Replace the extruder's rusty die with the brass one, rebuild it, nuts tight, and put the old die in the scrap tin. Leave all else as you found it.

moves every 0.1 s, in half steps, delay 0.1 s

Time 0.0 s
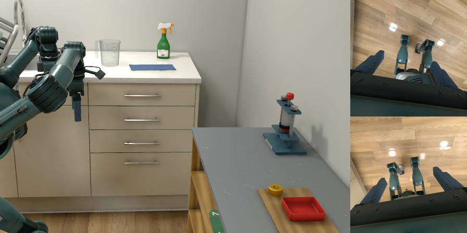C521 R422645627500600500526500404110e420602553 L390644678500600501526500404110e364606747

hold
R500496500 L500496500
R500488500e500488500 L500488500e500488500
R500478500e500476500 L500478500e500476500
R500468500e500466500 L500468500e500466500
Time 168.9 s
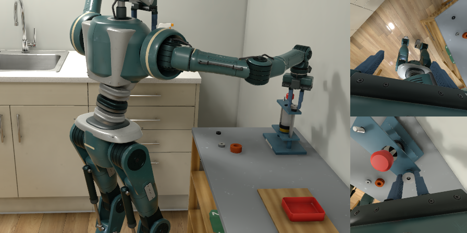C521 R626655694500600500591500458027e575604638 L473595754500600501572500431110e415556799

R500502500500450500510
R500502500500400500509
R500502500500382500500
R500498500500380500500
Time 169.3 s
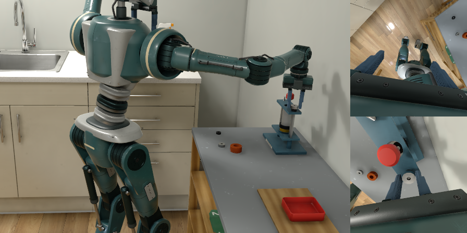C521 R626655694500600500600500503036e575604638 L473595754500600501572500431110e415556799

R500498500500380500500
R500500500500380500500
R500500500499382502500
R500500500499382502500e502490504
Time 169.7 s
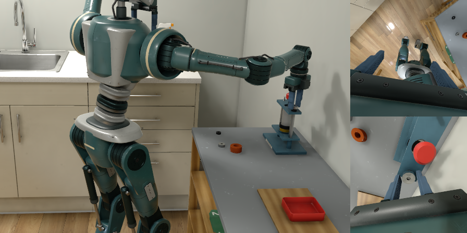C521 R626655694500600500560500580036e575604638 L473595754500600501572500431110e415556799

R499500502500380500500
R500500500500380500500
R500500500500380500500
R500500500500380500500
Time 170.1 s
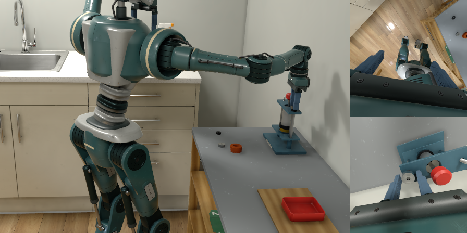C521 R626655694500600500475500597036e575603638 L473595754500600501572500431110e415556799

R500500500500382500500
R500500500500382500500
R500500500499380502500
R500500500499380502500
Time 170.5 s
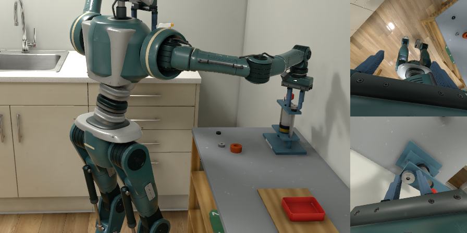C521 R626655694500600500409500541036e575603638 L473595754500600501572500431110e415556799

R502500501500380500500
R500500500500380500500
R500500500499382502500
R500500500499382502500
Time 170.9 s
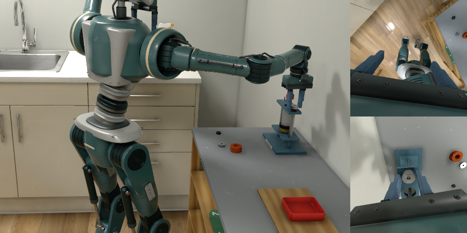C521 R626655694500600500411500454036e575603638 L473595754500600501572500431110e415556799

R500500500500380500500
R500500500500380500500
R500500500499382502500e500490500
R500500500499382502500
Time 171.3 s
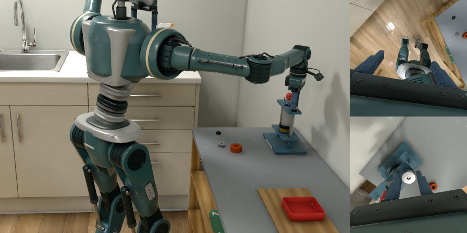C521 R626655694500600500480500402036e575602638 L473595754500600501572500431110e415556799

R500500500499380502500
R500500500499388502500
R500500500500430500500
hold
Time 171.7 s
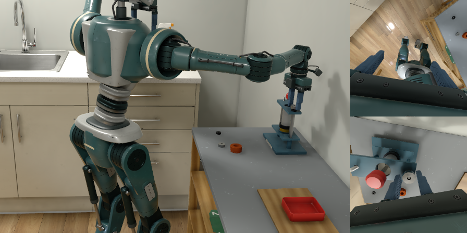C521 R626655694500600500558500419036e576602638 L473595754500600501572500431110e415556799

R501500498500496500500
R500500500
hold
R500500500500502500464
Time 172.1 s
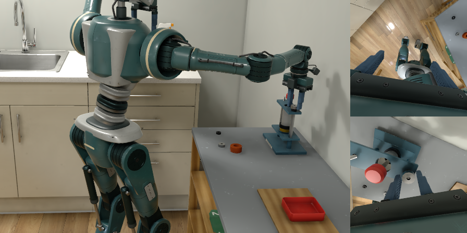C521 R626655694500600500562500422036e575602638 L473595754500600501572500431110e415556799

R500500500500506500500
R500500500500518500500
R500500500500558500500
R500500500500596500500
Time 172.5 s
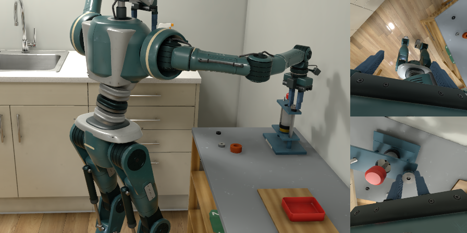C521 R626655694500600500545500411028e575602638 L473595754500600501572500431110e415556799

R500500500501614498500
R499500502501618498500
R499502502500618500500
R499502502500618500500
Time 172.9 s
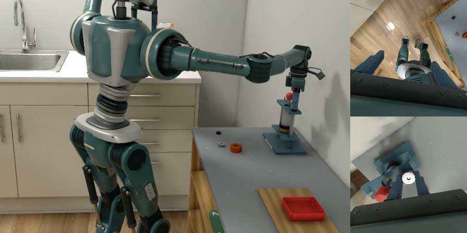C521 R626655694500600500461500408028e575603638 L473595754500600501572500431110e415556799

R500500500501620498500
R500500500501620498500
R500500500501618498500e501494498
R500500500501618498500
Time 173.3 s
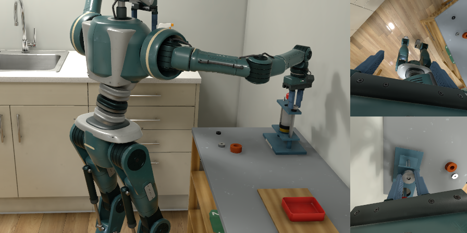C521 R626655694499600500404500473027e575602638 L473595754500600501572500431110e415556799

R500500500499618497500
R500500500499618497500
R500500500499618497500
R500500500499618497500
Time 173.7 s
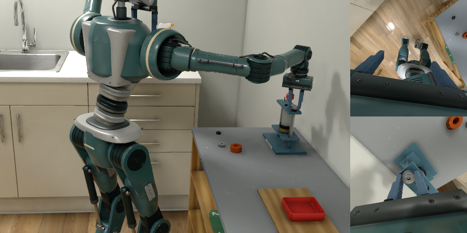C521 R626655694499600500418499557027e575603638 L473595754500600501572500431110e415556799

R500500500499618497500
R500500500499620497500
R500500500499620497500
R500500500498618499500
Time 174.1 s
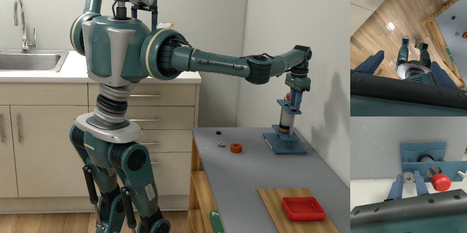C521 R626655694500600501493499600027e575604638 L473595754500600501572500431110e415556799

R499500502498618499500
R499500502498618499500
R499500502500618500500e500494500
R500500500501618498500
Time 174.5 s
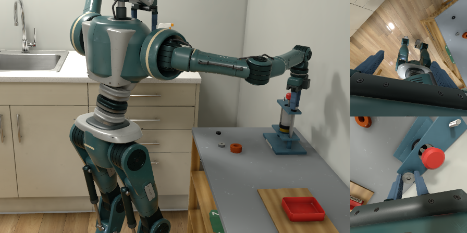C521 R626655694500600500573500569027e575604638 L473595754500600501572501431110e415556799

R500500500501618498500
R499500502501620498500
R499500502499620497500
R499500502499610497500
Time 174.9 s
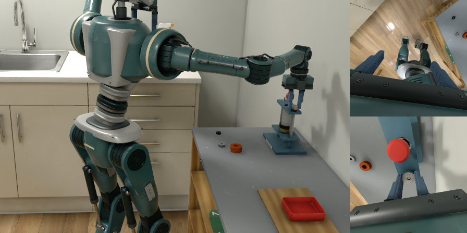C521 R626655694500600500599500486027e575604638 L473595754500600501572501431110e415556799

R499500502501568498500
R500500500501524498500
R500500500500504500500
hold
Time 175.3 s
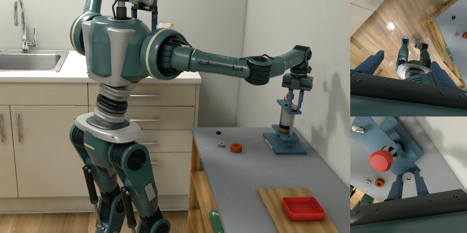C521 R626655694500600500590500457027e575604638 L473595754500600501572500431110e415556799

hold
R499500502500450500510
R499500502500400500509
R500500500500382500500
R501500498500382500500
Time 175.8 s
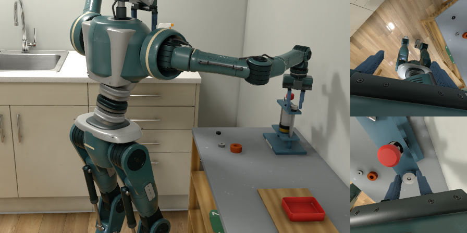C521 R626655694500600500600500503036e575604638 L473595754500600501572500431110e415556799

R501500498500382500500
R500500500499380502500
R500500500499380502500
R500500500500380500500
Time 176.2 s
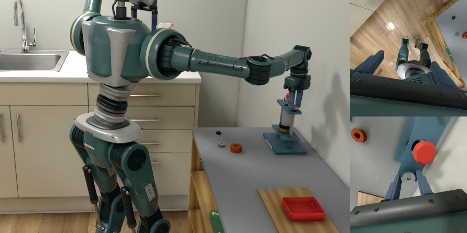C521 R626655694500600500560500580036e575604638 L473595754500600501572500431110e415556799

R500500500500380500500e501490498
R500500500500380500500
R500500500500382500500
R500500500499382502500
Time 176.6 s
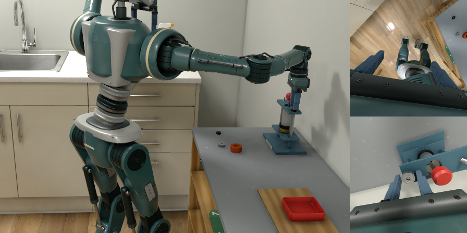C521 R626655694500600500475500597036e575603638 L473595754500600501572500431110e415556799

R500500500499380502500
R500500500500380500500
R500500500500380500500
R500500500500380500500
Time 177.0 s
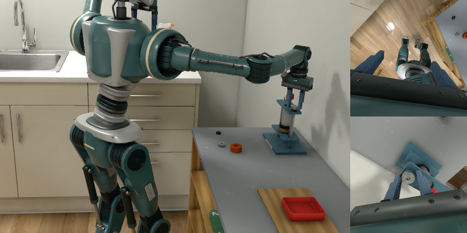C521 R626655694500600500409500541036e575603638 L473595754500600501572500431110e415556799

R500500500499380502500
R500500500499382502500
R500500500499382502500
R500500500500380500500
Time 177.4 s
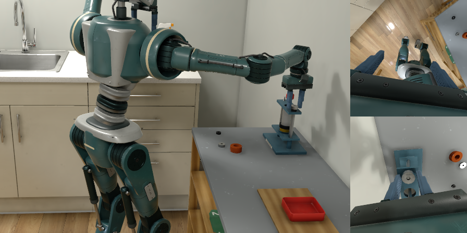C521 R626655694500600500411500455036e575603638 L473595754500600501572500431110e415556799

R500500500500380500500
R500500500499380502500
R500500500499380502500e502492504
R502500501499382502500
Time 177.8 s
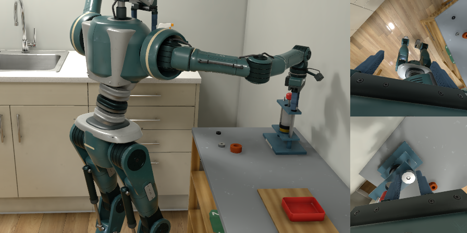C521 R626655694500600500480500402036e575602638 L473595754500600501572500431110e415556799

R500500500500382500500
R500500500500388500500
R500500500500430500500
R500500500499474502500
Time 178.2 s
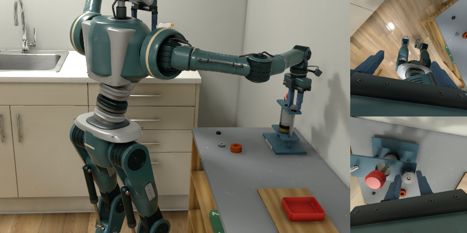C521 R626655694500600500558500419036e575602638 L473595754500600501572500431110e415556799

hold
hold
R500500500500508500464
R500500500501520498500
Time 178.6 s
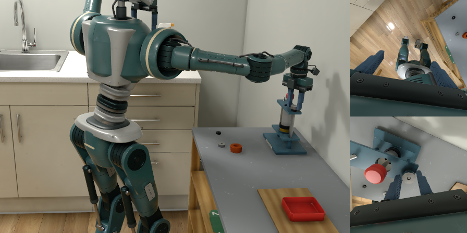C521 R626655694500600500562500421034e575602638 L473595754500600501572500431110e415556799

R500500500501558498500
R500500500500596500500
R500500500500614500500
R499500502501618498500
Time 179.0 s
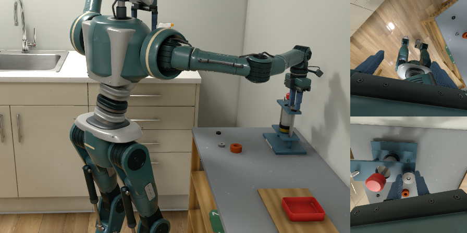C521 R626655694500600500515500401029e575602638 L473595754500600501572500431110e415556799

R499500502501620498500
R499500502500618500500
R499500502500618500500e498498499
R499500502501618498500
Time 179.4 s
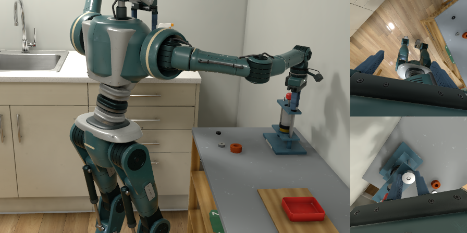C521 R626655694500600500433500426029e575603638 L473595754500600501572500431110e415556799

R499500502501618498500
R499500502501618498500
R499500502501620498500
R499500502501620498500
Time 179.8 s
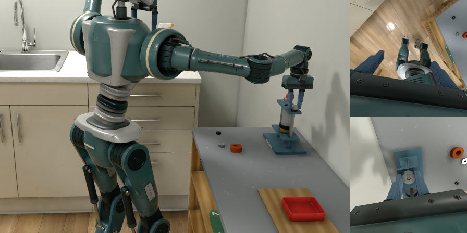C521 R626655694500600500400500506029e575603638 L473595754500600501572501431110e415556799

R499500502501618498500
R499500502501618498500e501494498
R500500500499618497500
R500500500499618497500
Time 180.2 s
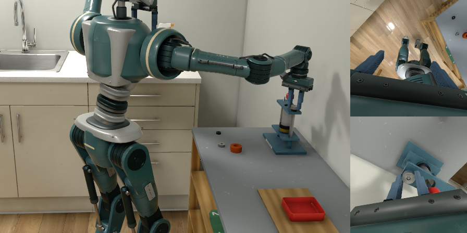C521 R626656694500600500442499581029e575603638 L473595754500600501572501431110e415556799

R500500500499618497500
R499500502500620500500
R499500502500620500500
R499500502500618500500
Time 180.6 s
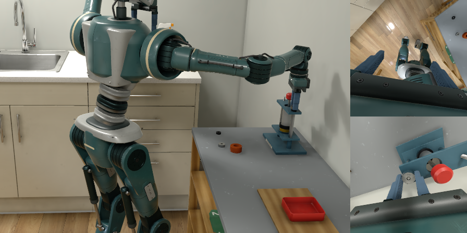C521 R626656694500600500527500596028e575604638 L473595754500600501572500431110e415556799

R499500502501618498500
R500500500501618498500
R500500500500618500500
R500500500500620500500
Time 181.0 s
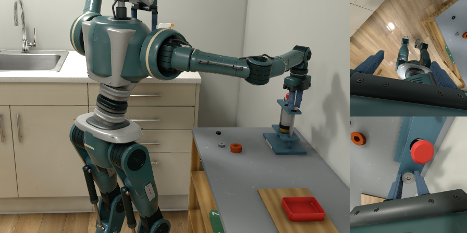C521 R626656694500600500591500541028e575604638 L473595754500600501572500431110e415556799

R499500502501620498500
R499500502501610498500e499496497
R500500500501568498500
R500500500500526500500
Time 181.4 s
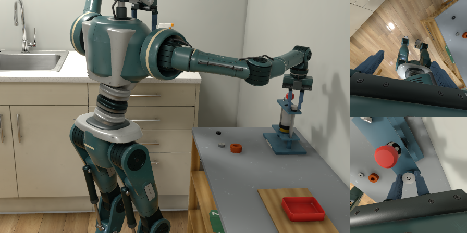C521 R626656694500600500592500461028e575604638 L473594754500600501572501431110e415556799

hold
hold
R499500502500450500510
R500500500500400500508
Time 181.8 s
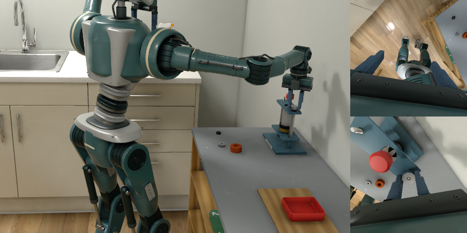C521 R626656694500600500592500460028e575604638 L473595754500600501572500431110e415556799

R500500500500380500500
R500500500499380502500
R500500500499380502500
R500500500500380500500
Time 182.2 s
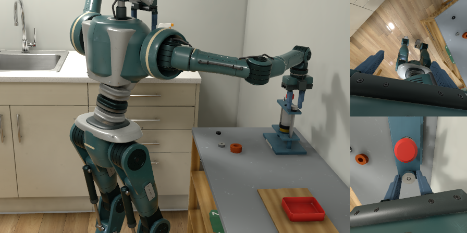C521 R626656694500600500589500546036e575604638 L473595754500600501572500431110e415556799

R500500500500380500500
R500500500499380502500
R500500500499380502500
R500500500500382500500
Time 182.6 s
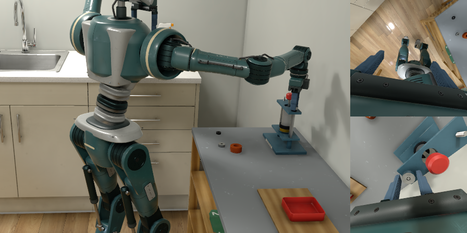C521 R626656694500600500520500598036e575604638 L473595754500600501572500431110e415556799

R500500500500382500500
R501500498500380500500
R500500500499380502500e500494500
R500500500499380502500
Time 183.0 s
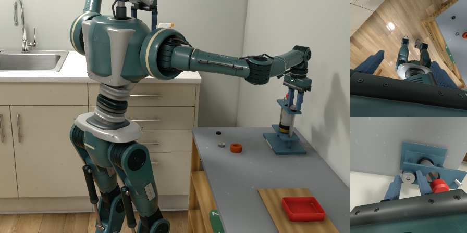C521 R626656694500600500436500577036e575603638 L473595754500600501572500431110e415556799

R500500500500380500500
R500500500500380500500
R500500500499380502500
R500500500499380502500
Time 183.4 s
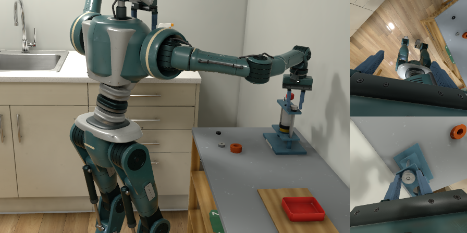C521 R626656694500600500400500497036e575603638 L473595754500600501572500431110e415556799

R500500500499380502500
R500500500500380500500
R500500500500380500500
R500500500499382502500
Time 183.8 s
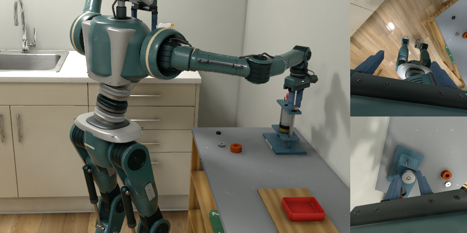C521 R626656694501600500440501420036e575603638 L473595754500600501572500431110e415556799

R500500500499382502500e502494504
R500500500499380502500
R500500500500380500500
R500500500499388502500
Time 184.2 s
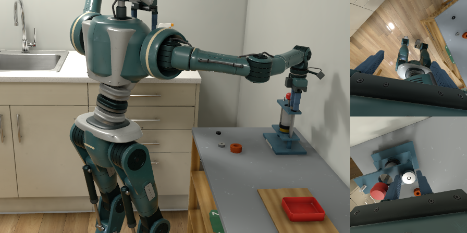C521 R626656694500600500525500403036e575602638 L473595754500600501572500431110e415556799

R500500500499430502500
R500500500500474500500
hold
hold
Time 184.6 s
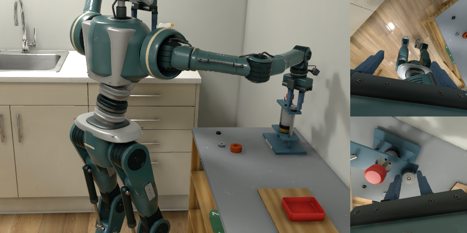C521 R626656694500600500563500422036e575602638 L473595754500600501572500431110e415556799

R500500500500508500464
R500500500500520500500
R500500500500558500500
R500500500500596500500
